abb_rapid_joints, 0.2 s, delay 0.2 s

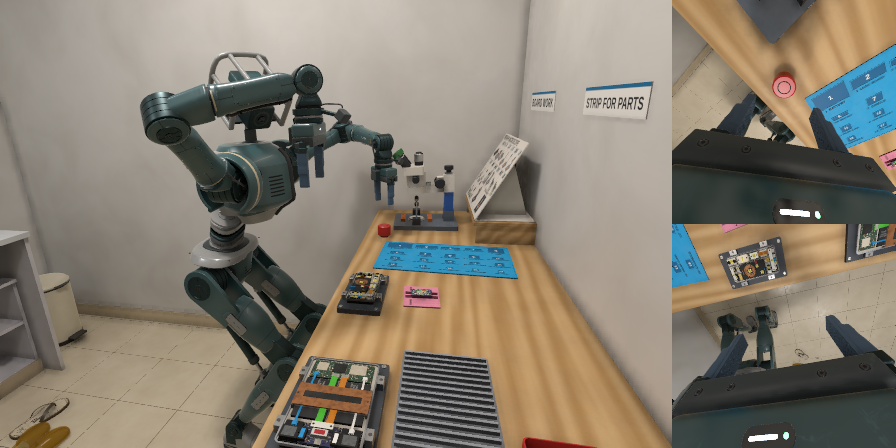R joints -2 126 28 106 -48 100 -150, 336 -343 332, 0 0 -100, 0 -100 0, 110. L joints 119 50 -114 109 -74 83 -87, 433 227 145, 1 0 -100, 63 -78 0, 76. Torso joints 263. Base. Camera 600 -1190 484, -23 93 -29, 97 23 -5
T_ROB_R: MoveAbsJ [-2.0,125.8,27.8,106.2,-48.1,99.8,-150.4], vmax, fine, tool0;
T_ROB_R: g_MoveTo 110.0;
T_ROB_L: MoveAbsJ [119.0,50.3,-114.4,108.9,-73.8,83.0,-87.5], vmax, fine, tool0;
T_ROB_L: g_MoveTo 76.3;
Set_torso [263.0];
Set_base [0.0,0.0,0.0];

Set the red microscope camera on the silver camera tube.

T_ROB_L: MoveAbsJ [113.3,50.1,-118.2,110.1,-79.5,75.7,-81.0], vmax, fine, tool0;
Set_base [0.0,-0.3,0.0];
